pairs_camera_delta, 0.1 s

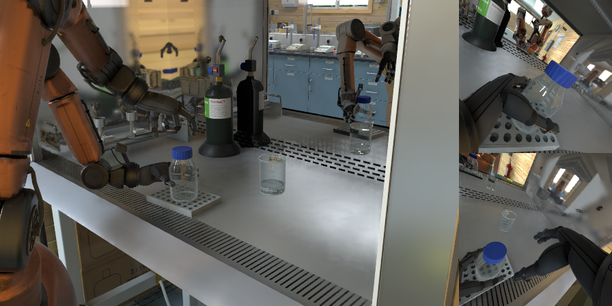R -125 -48 1022, 17 79 59, 98 -9 -17, 76, tips 13 -5 105, 19 83 105, 5 83 105, -8 34 55. L -114 61 1128, 87 26 -42, -49 26 -84, 81, tips 12 11 103, 18 -90 104, 3 -90 105, -11 -90 102. Camera 475, -1 -95 -31

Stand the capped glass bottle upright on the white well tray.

R: position x=+0 y=+0 z=+0 grip=+1 thumb thumb_x=+0 thumb_y=+0 thumb_z=+0 index index_x=+0 index_y=+0 index_z=+0 middle middle_x=+0 middle_y=+0 middle_z=+0 ring ring_x=+0 ring_y=+0 ring_z=-1 | L: position x=-20 y=-5 z=+10 grip=-1 thumb thumb_x=+0 thumb_y=+1 thumb_z=+0 index index_x=+0 index_y=-1 index_z=-1 middle middle_x=+0 middle_y=+0 middle_z=+0 ring ring_x=+0 ring_y=+1 ring_z=+0
